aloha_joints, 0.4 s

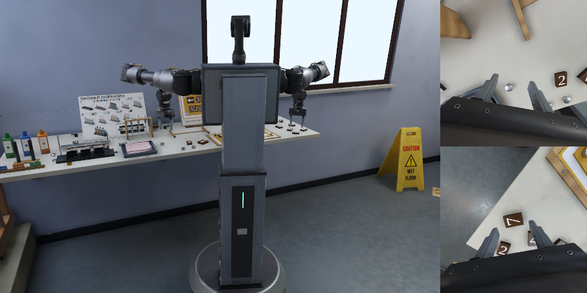R joints 96 44 -125 71 -62 14 138, 577 -468 61, 1 0 -100, 31 95 0, 63. L joints 97 55 -113 106 -73 -1 121, 473 404 93, 0 0 -100, -34 -94 0, 63. Torso joints 784. Base. Camera -1429 185 646, 94 -6 -34, -7 -100 -1
[1.696, 0.963, -1.967, 1.855, -1.272, -0.014, 2.105, 0.57, 1.676, 0.767, -2.178, 1.244, -1.077, 0.236, 2.404, 0.57, 0.784, 0.000, 0.000, 0.000]

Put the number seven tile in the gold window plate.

[1.695, 1.171, -1.985, 1.654, -1.273, 0.022, 2.017, 0.57, 1.661, 0.763, -2.179, 1.233, -1.065, 0.233, 2.402, 0.57, 0.791, 0.000, 0.000, 0.000]
